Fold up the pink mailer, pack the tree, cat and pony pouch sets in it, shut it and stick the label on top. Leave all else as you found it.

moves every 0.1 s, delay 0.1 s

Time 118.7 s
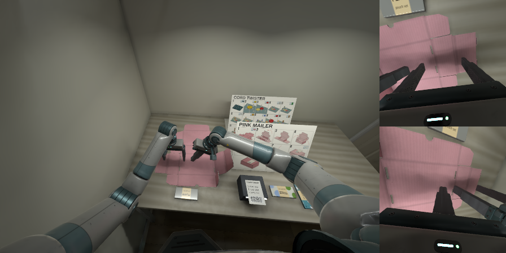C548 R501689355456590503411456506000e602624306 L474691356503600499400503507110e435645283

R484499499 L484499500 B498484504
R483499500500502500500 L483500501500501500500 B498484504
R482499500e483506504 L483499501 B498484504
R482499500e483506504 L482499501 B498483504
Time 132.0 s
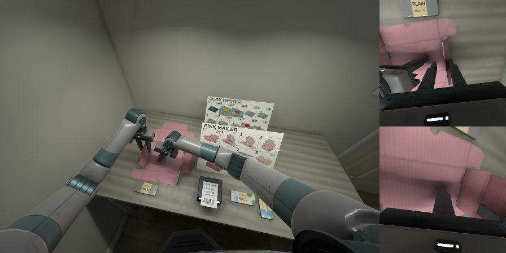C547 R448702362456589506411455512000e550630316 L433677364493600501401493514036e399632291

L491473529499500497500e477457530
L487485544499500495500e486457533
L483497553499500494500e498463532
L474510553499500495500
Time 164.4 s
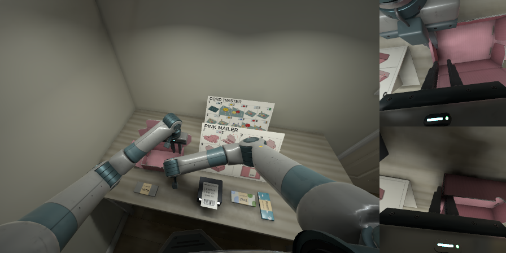C548 R484699351507587549401500514010e561619323 L479682363501600506401500514026e418629300

R510499482e503491506 L444476484499501501500e442480495
R514499475500502500500e504488508 L444482479499502501500e436473494
R518500470500502500500e505489508 L447487475498502500500e440477489
R520500466500503500500e504489508 L448490473497502500500e445482483
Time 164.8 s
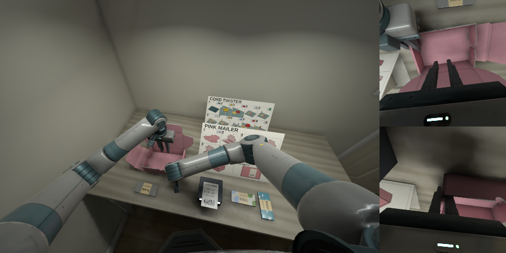C548 R487699347507587549401500515009e563617325 L463673360501600506401500515026e402624299

R521500466e503489507 L449493474497502500500
R520500466500502500500e504494504 L448495477497502501500
R517500473500502500500 L445496483498502501500
R513500480 L441496490498502501500
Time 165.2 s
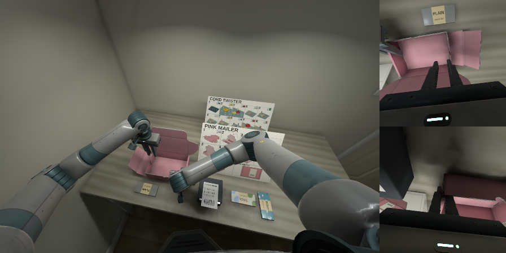C548 R494699336508587549401500517009e564614328 L445670351501600504402500517026e385619293

R508500488 L435496498498501500500
L432498503498500500500
L434506506498500501500
L442516506498500501500
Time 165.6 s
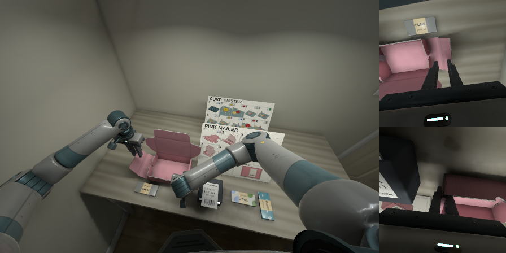C548 R497699332509587549402500518009e566614327 L424669350501600502402500519026e372614285

L461526504
L480530502
L493524500
hold
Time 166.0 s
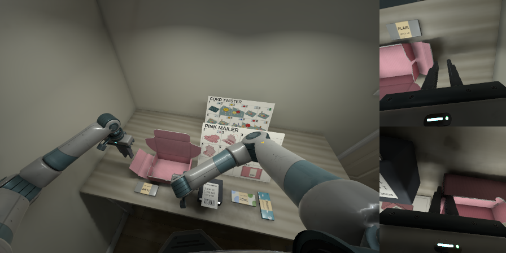C548 R497699332509587549402500518009e566614327 L412677352500600500402500519026e367612280

hold
hold
hold
hold
hold
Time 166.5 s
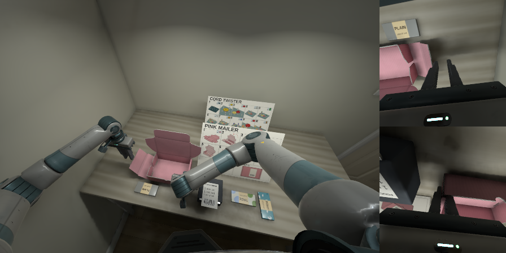C548 R497699332509587549402500518009e566614327 L411679352500600500402500519026e367613279

hold
R503499498 L503498498
L503497498
hold
R502499499
hold
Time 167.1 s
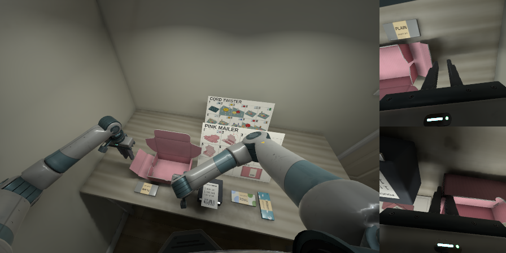C548 R497699332509587549402500518009e566614327 L412679351500600500402500519026e367613279

hold
R501499499500500500504 L494506501500500500524
L491512502500500499500
L504515499499500495500
L526513495498500489500
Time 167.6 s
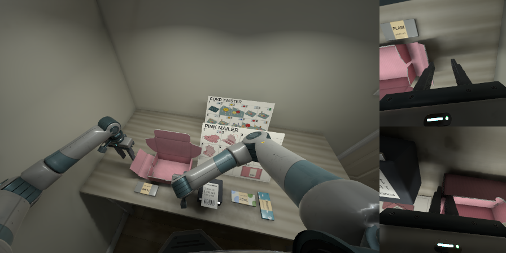C548 R497699332509587549402500518009e566614327 L410680352500600500402500519050e366613279

L544510491497500484500
L553508489497500481500
L553506489497500481500
L550506489497500482500
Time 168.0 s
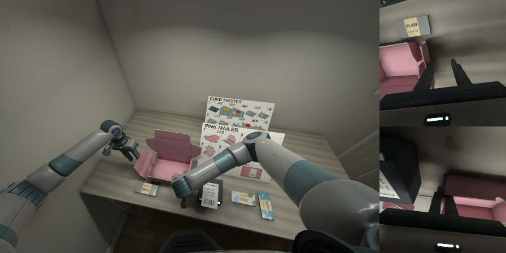C548 R498699332509587549402500518009e566614327 L422685350517599497403517518049e369617278

L551508488497500487500
L551512487
L547515488
L542515489
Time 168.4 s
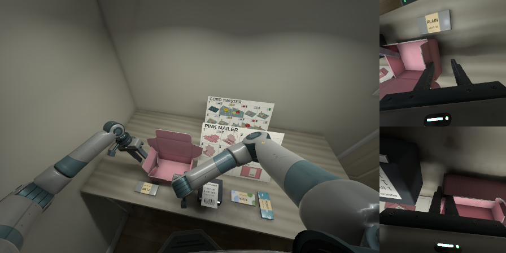C547 R498700332510587549402501519009e566615328 L435682349532595495407532518049e372621279

L543516488500500502500
L542517488502500503500
L531518489508500505500
R499499500 L512511493514500508500
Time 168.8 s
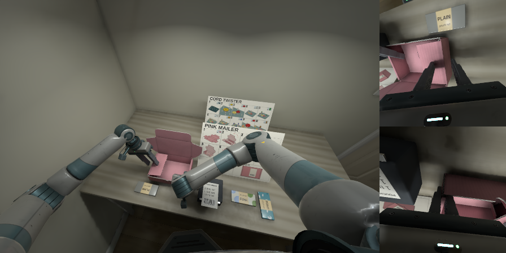C548 R498699332509587549402500518009e566614327 L447686345530595495406530518050e378625278

L502514492518499510500
L499515493521498510500
L498516494522497511500
L498515495523497511500
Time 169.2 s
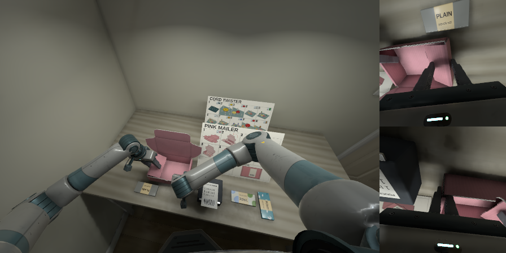C548 R497699332509587549402500518009e566614327 L448691343520597514404517521050e377629273

L494513496523497508500e494511467
L489510497523497505500e489507463
L485507498520497503500
L486505498517498502500
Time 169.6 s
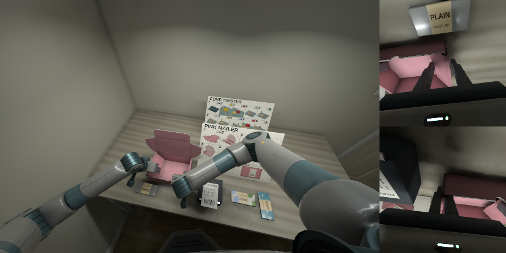C548 R497700332509587549402500518009e566614327 L446695342511592538402504520050e375633262

L491503498511499501500
hold
L499500499
hold
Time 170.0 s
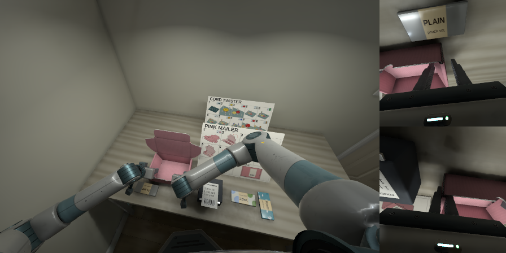C548 R497700332509587549402500518009e566614327 L443696342510587549402501519050e373634254

hold
hold
R501499499500501500517 L500499499500500501460
L500499499500500501460
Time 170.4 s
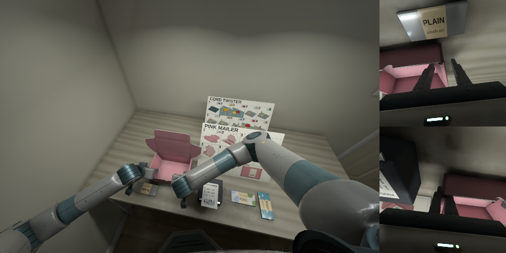C548 R497700332509587549402500518009e566614327 L443696342510587549402500519050e372634254

L501499499500500500460
R501499499500500500500 L501499500500500500484
hold
hold
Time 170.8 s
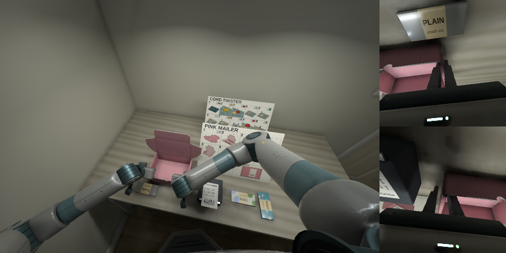C548 R497700332509587549402500519026e566614327 L443696342510587549402501519009e372633254

R501492499498500500500
R500480500495500501500
R500463501491500502500 L501500499
R500449501487500503500
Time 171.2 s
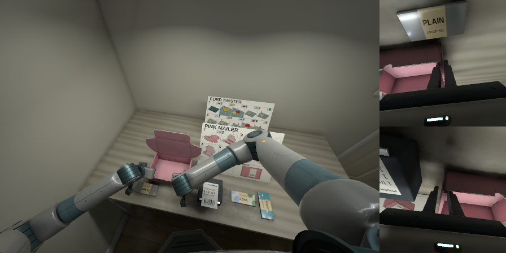C548 R497696332509588547402500518026e567613328 L443696342509587549402500519009e372634254

R492449507483500503500
R478460516481500504500
R463475526479500504500
R453486532479500504500
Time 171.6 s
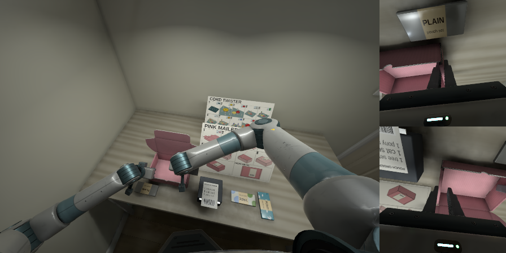C548 R493682335506595530402500518026e570602334 L443696342509587549402500519009e372634254

R446491533481500504500
R442494531485500504500
R439496526489500503500e447499500
R437498521
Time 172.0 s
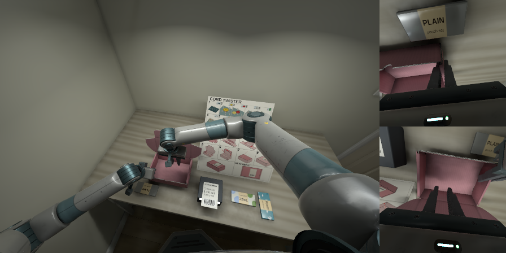C548 R477680345503599510402501518026e560597337 L443696342509587549402500519009e372634254

R436499517 L501501499
R437500514 L501503499
R448505511 L501506499
R465512507 L501508499
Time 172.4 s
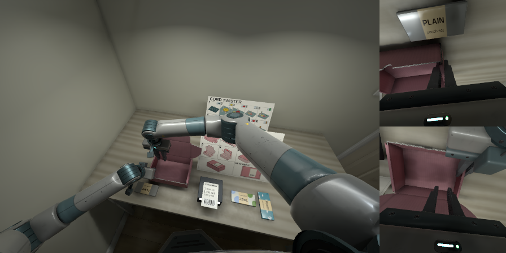C548 R459680350502600506402501518026e541597336 L443696342509587549402500519009e373634254

R483518504 L501510499
R494520502 L501512499
R499516501 L501513499
hold
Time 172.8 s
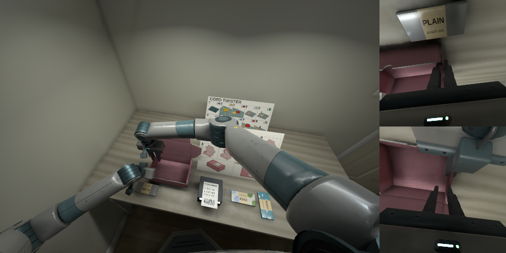C548 R450684353502600506402501519026e530598333 L443696343509586549402500519009e373634254

hold
hold
hold
hold
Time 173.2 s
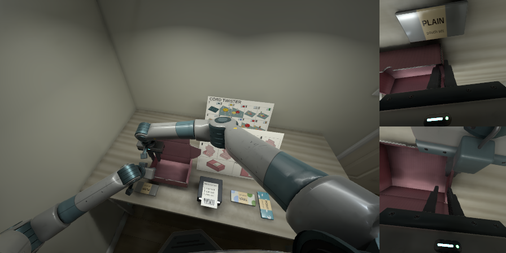C547 R449685353501600506402500518025e530599333 L443697343510586550402500519009e372634255

hold
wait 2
R501505500 L501510499
R501509500
R502513500
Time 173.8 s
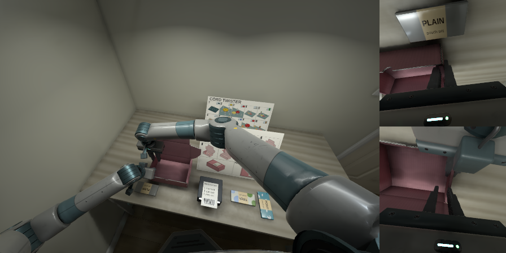C547 R449685353501600506402500518025e530599333 L443697343510586550402500519009e372634254

R502517500
R502520500
R502521500
hold
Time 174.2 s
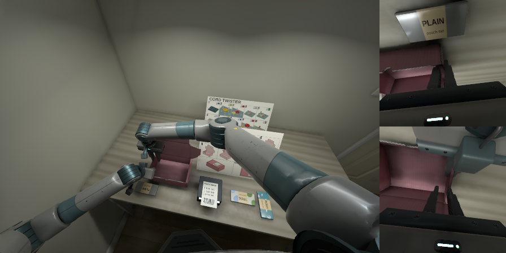C547 R449686354500600506402499518025e529599334 L442698344510586550402500519009e372634255

hold
hold
hold
R502506500 L501509499499500500531
R504492499 L501507498
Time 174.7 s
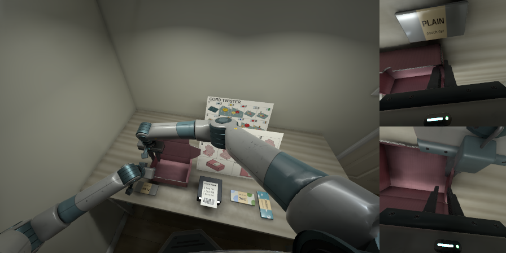C547 R449686354499600506402498518025e530600334 L442697344510586550402500519009e372634256

R515481494 L500495496498500501500
R529473486 L499471493498500501500
R546473475500500499500 L498450486496500501500
R559482469499500500500e561501509 L496442483494500502500
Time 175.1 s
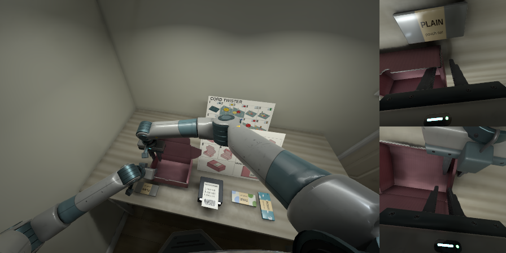C548 R453682351501600506402500518026e535597333 L443697341509587548402500519040e373634253

R565491466498500500500 L485449488489500503500
R565495467497500500500 L476462494484500504500
R557497471 L471475499482500504500
R547498476 L474483500484500503500
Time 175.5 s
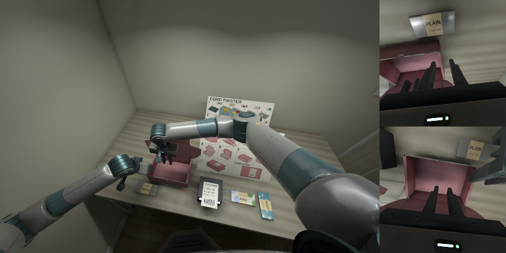C548 R470677342500600506402499518026e554597337 L439681338507592540402500519040e368627259

R530498484 L483490499489500502500
R517498490
R507499495499500500500
hold
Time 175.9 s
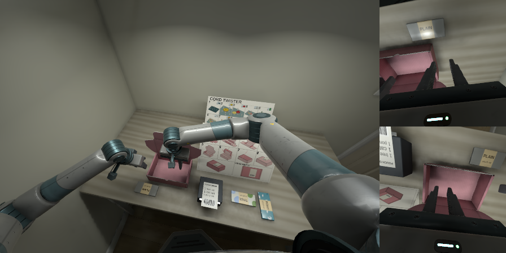C548 R482677336501600504402500518026e566598336 L432677337505596526402500519040e365622264

hold
hold
hold
hold
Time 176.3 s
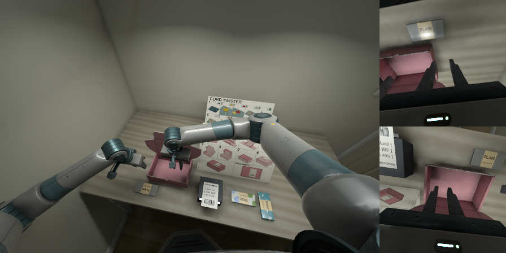C548 R483677336501600503402500518026e566598336 L432677338505597526402500519040e366622265

L501500499
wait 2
R511500496500506500540 L491498502495500501530
R522500492500511500540 L479496505491500502500
R536501488500518500533 L466492508485500503500
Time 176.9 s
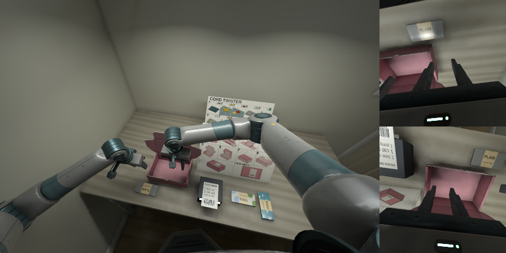C548 R484677335501600503402500521055e567598336 L431677338504597524402500519066e366622265

R544502486500522501500 L460490509483500504500
R549502484500524501500 L462489508483500503500
R550502483500525501500 L469491506486500503500
R550501483500525500500 L481493503491500502500
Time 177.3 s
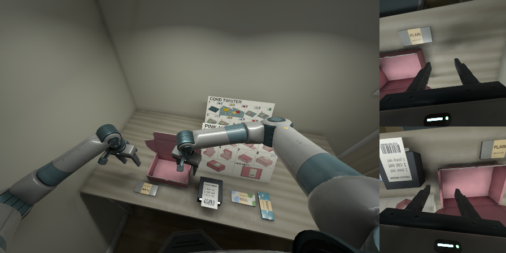C548 R497678331501600503410499543073e579600333 L419674341501600506402500519070e364616271

R550501483499526500500 L491496501495500501500
R550501484499526500500
R551501484499526500500
R551501484499525500500
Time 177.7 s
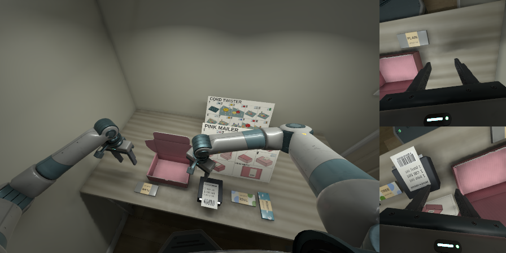C548 R513678327501600502425499566073e594602328 L415673341500600500402500519070e363614274

R550501484500525500500
R550501484500525500500
R549501483500526501500
R549502482499526501500
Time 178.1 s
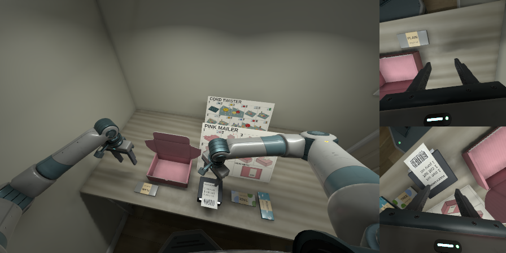C548 R528678322501600502446499584073e610603319 L415673342500600500402500519070e363614274

R549503481499525501500 L500499499
R548504480499525500500
R547506478500525500500
R546508477500525500500
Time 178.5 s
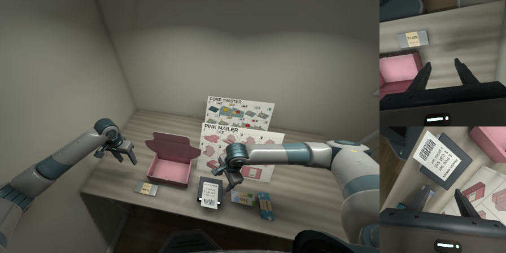C548 R543680317500600501472499596073e625602308 L415673342500600500402500519070e363614274

R546510477500526500500
R545511476500525500500
R544511476499525500500
R538510479499521500500
